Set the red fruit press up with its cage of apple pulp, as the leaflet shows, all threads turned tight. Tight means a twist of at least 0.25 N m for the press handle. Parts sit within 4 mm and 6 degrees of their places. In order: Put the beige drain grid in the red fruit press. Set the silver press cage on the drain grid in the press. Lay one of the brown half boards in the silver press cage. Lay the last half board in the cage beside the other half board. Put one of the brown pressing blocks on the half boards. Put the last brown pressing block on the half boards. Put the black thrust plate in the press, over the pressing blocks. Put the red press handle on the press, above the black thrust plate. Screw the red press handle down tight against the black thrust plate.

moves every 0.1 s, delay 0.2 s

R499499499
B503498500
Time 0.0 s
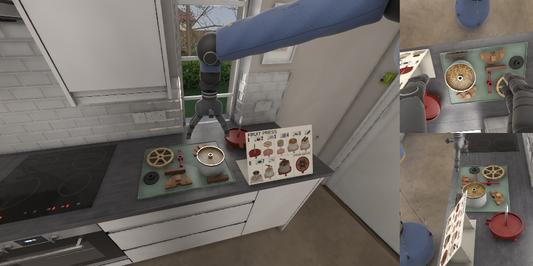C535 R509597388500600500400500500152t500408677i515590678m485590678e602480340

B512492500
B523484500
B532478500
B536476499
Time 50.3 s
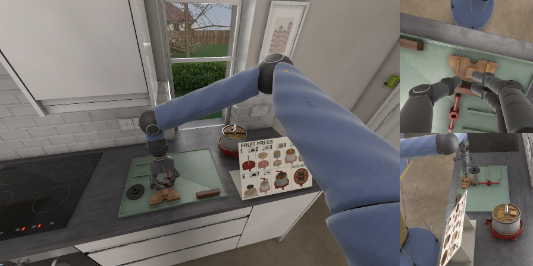C535 R456654359500600500404500472031t500473676i515525678m485527678e554529370

hold
hold
R499508499
R499518499e497512502
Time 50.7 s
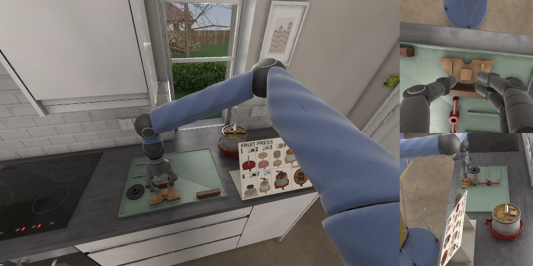C535 R454655359500600500403500478040t500468677i515530678m485531678e553530370

R499522499
R499520499
R499516499
R500510498
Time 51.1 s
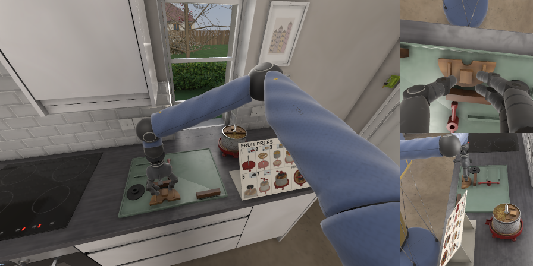C535 R454662359500600500403500478040t500468677i515530678m485531678e551536371

R500505498
R499501499
hold
hold
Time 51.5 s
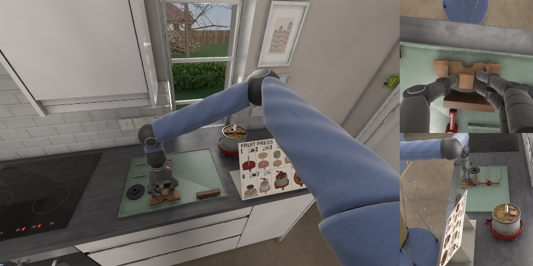C535 R454667358500600500403500478040t500468677i515530678m485531678e551538371

Rt500504500i500496500m500496500
Rt500505500i500495500m500495500
Rt500505500m500495500
Rt500505500i500495500m500495500
Rt500501500i500495500m500495500
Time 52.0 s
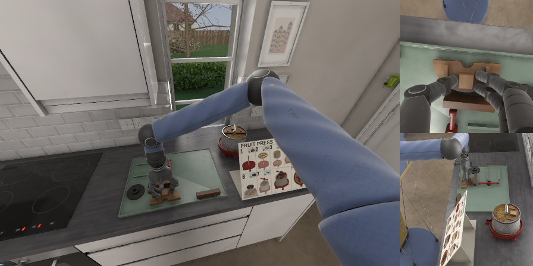C535 R454667359500600500403500478033t500472677i515527678m485527678e551538371

Rt500501500i500499500m500499500
Rt500511496i500493497m500493497
Rt500522492i500486495m500486495
R499497499t500529487i500480492m500479492
R499488499i500480493
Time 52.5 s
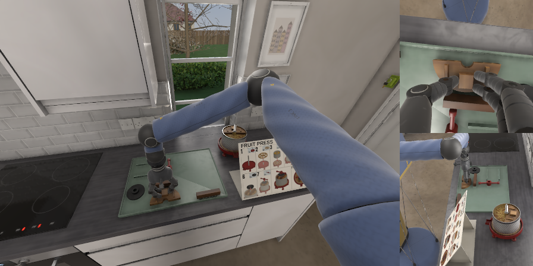C535 R454667359500600500403500478027t500475676i515524678m485524678e551538371

R500479499t500527488i500479492m500479492
R505471499500496500500e510479497
R513466499500490500500e516472495
R526466505500481500500
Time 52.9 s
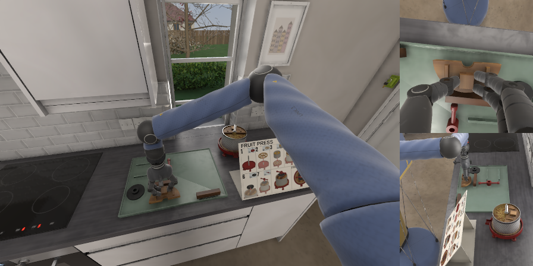C535 R455659358500600500403500475026t500476676i515525678m485524678e553533370

R538471510500472500500
R546475518500466499500
R547477524500464499500e546474489
R546479529500463500500e545473486
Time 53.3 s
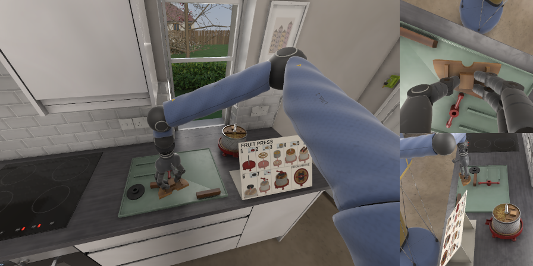C535 R470647363500600500419500441026t500476676i515524678m485524678e569520367

R546480532500463500500
R546480535500463499500
R545480537501463499500
R544481539501464499500e532481484
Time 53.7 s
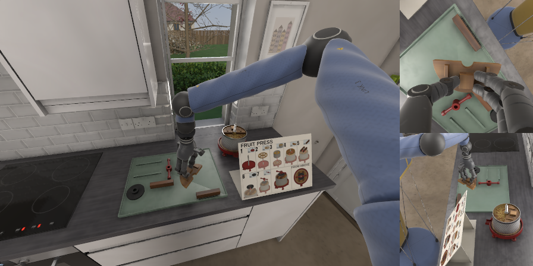C535 R490638376500600500461500408026t500476676i515524678m485524678e588509361

R543482539500465499500e527483485
R542482540500465500500e524483485
R542483541501465500500
R542484541501465500500
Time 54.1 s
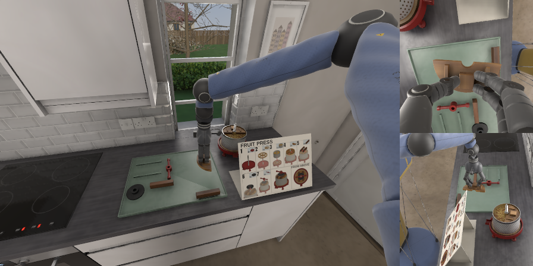C535 R509631393500600499512499401026t500476676i515525678m485524678e600501354

R542485541501465499500
R541485542501464499500e506487491
R540486541501464500500e503487492
R541488541501464500500e501489494
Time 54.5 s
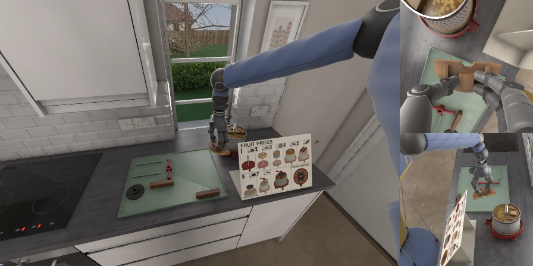C535 R527625411500600499560499420026t500476676i515525678m485524678e606496348

R542490540502464499500e498492496
R542492538502464499500e496494498
R541495535501465499500e494496500
R534499527501470500500e498503503
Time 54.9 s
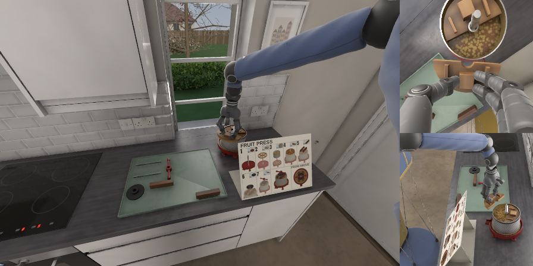C535 R546622428500600500592500462026t500476676i515524678m485524678e605491346

R525503518501477500500e504512505
R515504509501485499500e506514505
hold
hold
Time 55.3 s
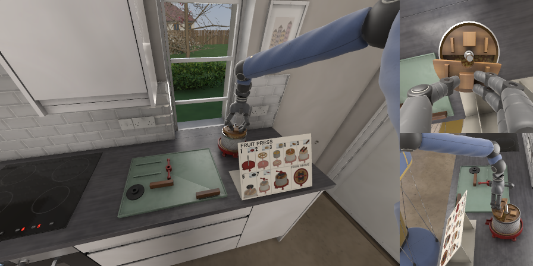C535 R558623437500600500600500496026t500476676i515524678m485524678e606493346

hold
hold
R499498499
R500500499
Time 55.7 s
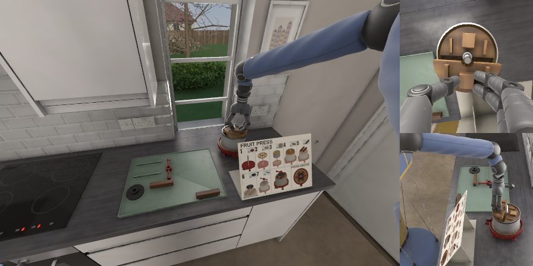C535 R558623437500600500600500497026t500476676i515524678m485524678e607493346

R499503500e500510505
R498507500e501515507
R498507500500499499500e502517508
R499506499e503516507
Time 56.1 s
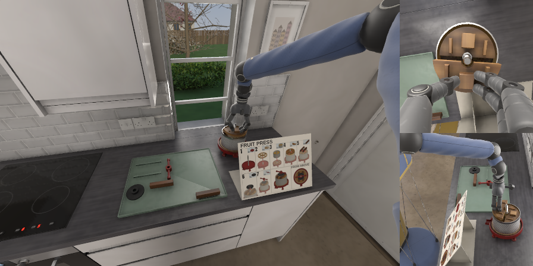C535 R558624438500600500600500497026t500476676i515524678m485524678e607494347

R498503500500500500500e502514506
R499502501e502515506
R499500502e501514506
R499500502e502514505
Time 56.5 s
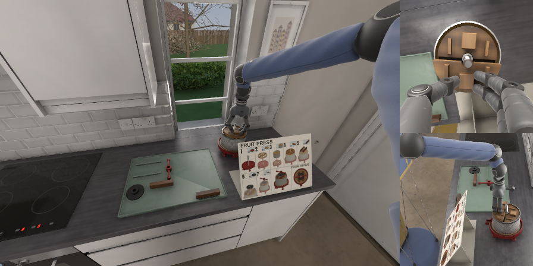C535 R558627438501600500600499497026t500476676i515524678m485524678e609500349

R499501501e502514505
R499504499e503515505
R498507498e504517505
R499510498e503518506
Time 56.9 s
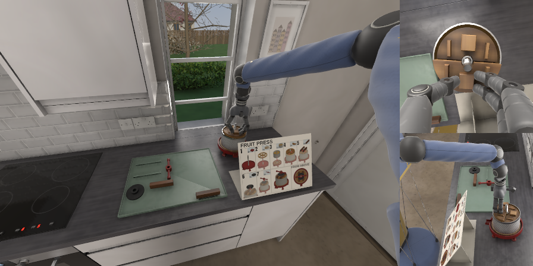C535 R558629439501600500600499497026t500476676i515524678m485524678e611505350

R499511498
R499508499
hold
R499500498
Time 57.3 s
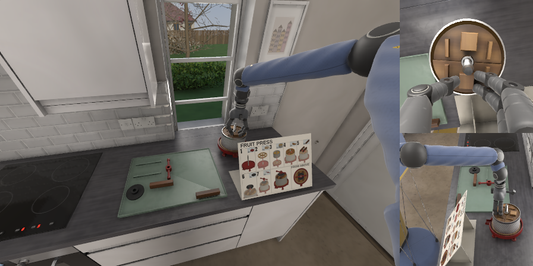C535 R558634439501600500600499497026t500476676i515524678m485524678e612509351

hold
hold
Rt500519493i500485495m500485495
Rt500506498i500495499m500495499
Rt500499500i500501500m500501500
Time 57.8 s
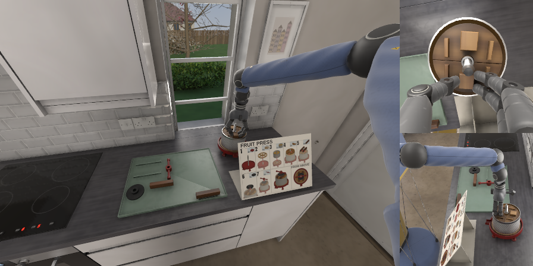C535 R558634439501600500600499497027t500475676i515525678m485525678e612510351

Rt500498500i500502500m500502500
Rt500497500i500503500m500503500
Ri500503500m500503500
Rt500498500
Ri500501500
Rt500498500
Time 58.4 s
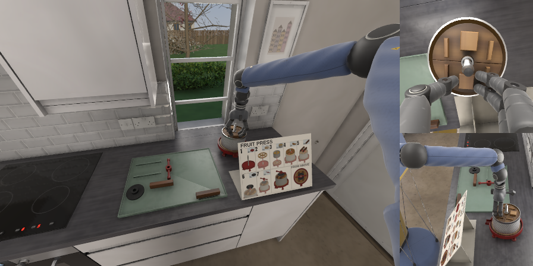C535 R558634439501600500600499497035t500471676i515529678m485529678e612510351

hold
R498496499t500499500
R498488498
R496481496500501500500i500501500m500501500
R489480487500506500500t500499500
R479486477500512500500
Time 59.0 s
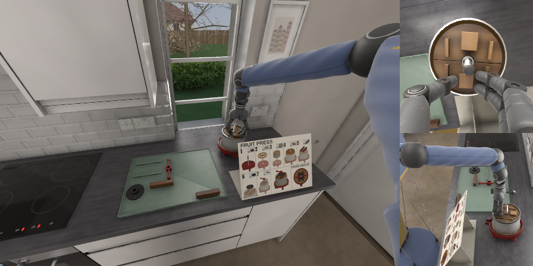C535 R558631439501600500600499497036t500470676i515529678m485529678e612508350

R468494465500519500500
R459503456500524500500
R456510451499527500500
R456516450499528500500e499514506
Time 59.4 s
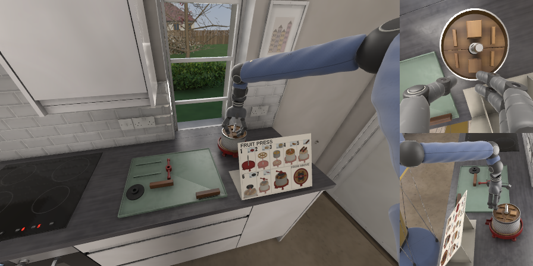C535 R547627428501600500597500476038t500469676i515530678m485530678e615507349

R458520449499529500500e497517508
R461523447499529501500e498520508
R466524445500528501500
R470526443499528501500
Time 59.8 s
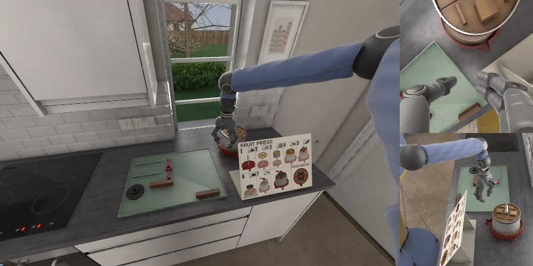C535 R530635407501600500579499439038t500469676i515530678m485530678e614513352

R475525442499528501500
R481526441499528500500e500523507
R488525439499526500500e502521505
R494522442499523500500e505520503
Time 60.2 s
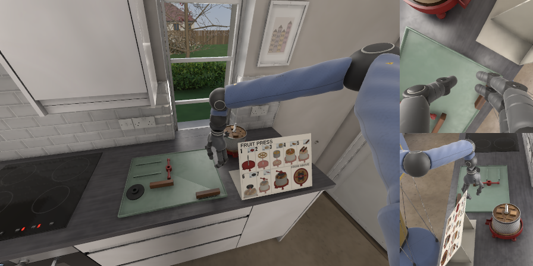C535 R518646384500600501548500412038t500469676i515530678m485530678e614523355

R500517454499517500500e506518501
R502512468499510500500e506513500
R502506484499505500500
R500501495
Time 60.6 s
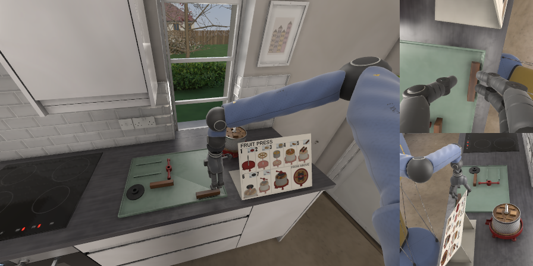C535 R516655362500600500520500402038t500469676i515530678m485530678e615529357

hold
hold
R499508499500499500500
R500517499t500504499i500497499m500497499
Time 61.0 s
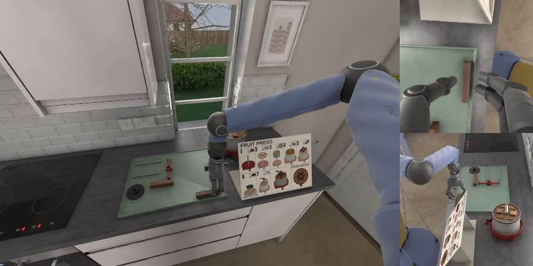C535 R516657360500600500517500402038t500469676i515530678m485530678e615530356

R500521499500499500500t500502500i500498500m500498500
R500519500t500505499i500496499m500496499
R499515499t500500501i500499501m500499501
R498510498t500504499i500497499m500497499
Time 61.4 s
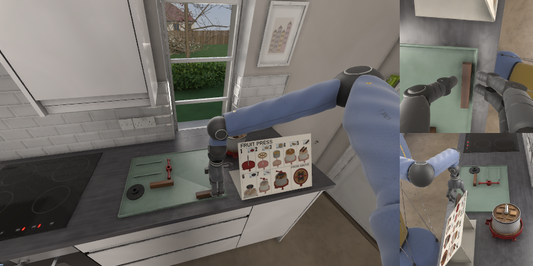C535 R517663360500600500518500402034t500471676i515528677m485528677e614534357

R498504499t500498501i500501501m500501501
hold
hold
Rt500504500i500496500m500496500
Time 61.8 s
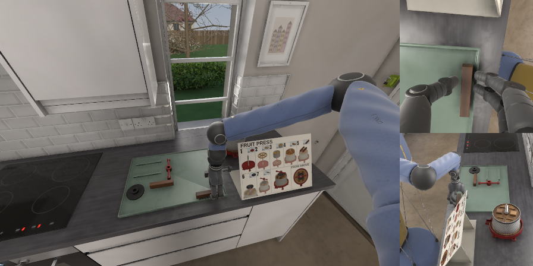C535 R517668360500600500519500402031t500473676i515526678m485527678e614538358

Ri500495500m500495500
Rt500505500i500495500m500494500
Rt500505500i500495500m500495500
Rt500504500i500495500m500495500
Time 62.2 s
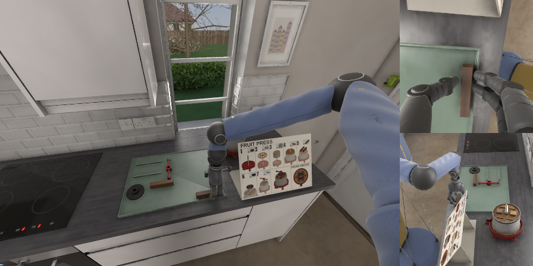C535 R517668360500600500519500402025t500476676i515523678m485523678e614538358

Rt500505500i500495500m500494500
Rt500501500i500499500m500499500
Rt500510496i500493497m500492497
Rt500520491i500485494m500485493
Rt500527486i500479491m500479490
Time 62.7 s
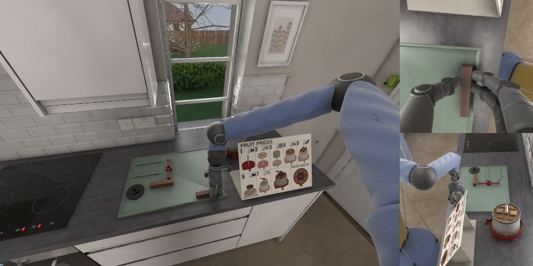C535 R517668360500600500519500402019t500478677i515520679m485520679e614538358

R499497498t500526487m500479491
R499488498t500526488
R499477500e506483495
R501464505500504500500i500479491e508475492
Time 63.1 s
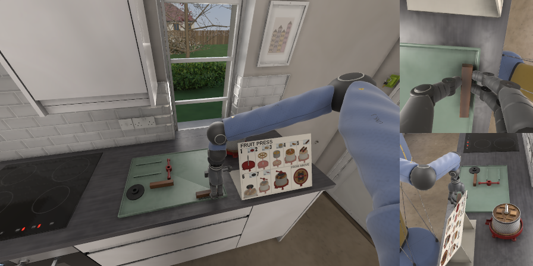C535 R517667360500600500519500402015t500481675i515519678m485519678e614537358

R504455512500510500500e514472488
R510451527500520500500e518473485
R515454540500528500500e518478485
R519458550500534500500e515484487
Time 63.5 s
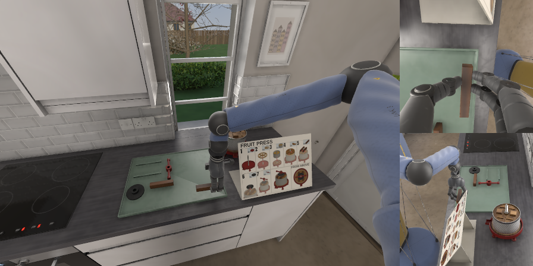C535 R518654362500600500512500401015t500481675i515519678m485519678e617528355

R521465553499536499500e510485490
R522470556500537499500e501468489
R523473558500537499500e494461490
R523475559501537499500e494476495
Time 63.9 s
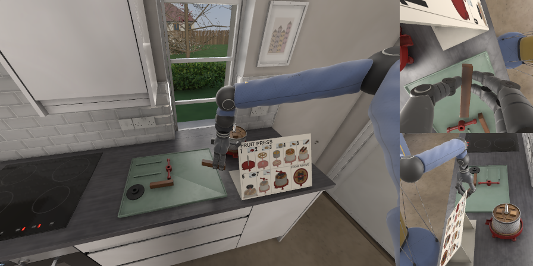C535 R527635385499600499459499409015t500481675i515519678m485519678e622515348

R524478559501536499500e495495501
R525483560501536500500e494504505
R525487562501536500500e484495506
R524490561501536499500e478496510
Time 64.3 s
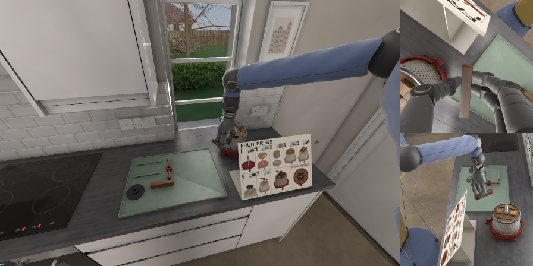C535 R538625411500600499418499443015t500481675i515519678m485519678e620509348

R520492557501534499500e477506514
R516498545501527499500e482513514
R511503530501518499500
R505503514502509499500
